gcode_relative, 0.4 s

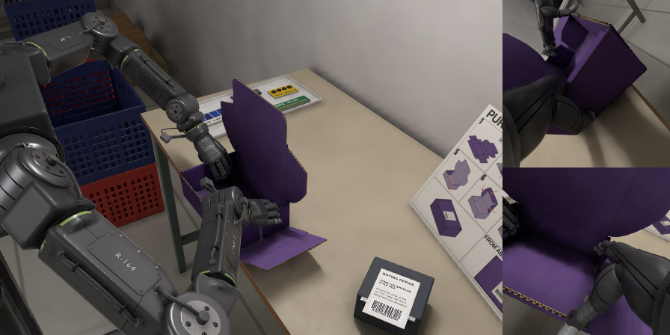R 449 -114 62, -8 45 -89, 100 7 -5, 81, tips 15 -31 88, 18 110 90, 6 110 91, -11 111 88, -26 105 71. L 480 116 24, 22 -2 -97, -10 99 -4, 4, tips 13 -35 101, 18 -51 103, 4 -52 104, -10 -53 101, -23 -54 92. Base. Camera 126 -819 802, 35 72 -60, 89 -46 -3

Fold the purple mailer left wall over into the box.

T1 G91 G1 X0.0 Y0.5 Z0.1
T2 G91 G1 X-0.5 Y-0.1 Z3.4 A-0.7 B-11.9 C0.6 S0.6
T2 M100 (thumb) -0.1 -1.9 -0.4
T2 M100 (index) 0.0 1.3 0.2
T2 M100 (middle) -0.1 2.9 -0.5
T2 M100 (ring) 0.0 2.1 0.2
T2 M100 (little) -0.1 1.3 0.1
